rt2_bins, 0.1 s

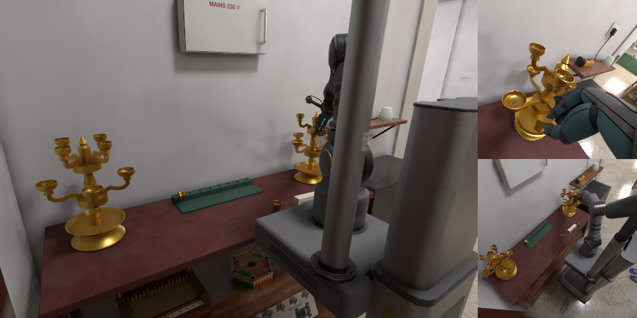R 434 -306 267, 28 17 -95, 46 -89 -2, 4, tips 13 30 104, 20 46 106, 5 46 105. Base. Camera -350 562 523, 81 -50 -32, -53 -85 1

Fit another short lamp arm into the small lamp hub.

0 132 109 132 127 128 136 255 128 128 128 128 128 128 128 128 128 128 128 128
